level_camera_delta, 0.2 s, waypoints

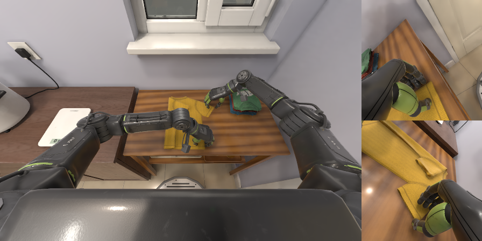R 187 571 462, -5 100 0, -100 -5 3, 31, tips 15 24 124, 21 70 125, 4 70 126, -12 71 122, -28 73 110. L 101 571 227, -2 100 0, -100 -2 2, 31, tips 15 -24 124, 21 -70 125, 4 -70 125, -12 -71 122, -28 -73 110. Base. Head 0 57. Camera 595, 0 84 54, 100 0 0

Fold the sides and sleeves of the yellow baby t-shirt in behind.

R501504501500500500501t500500500i500500500m500500500r500501500l500500500 L500501500500500500501t500500500i500500500m500500500r500499500l500499500 B500500500
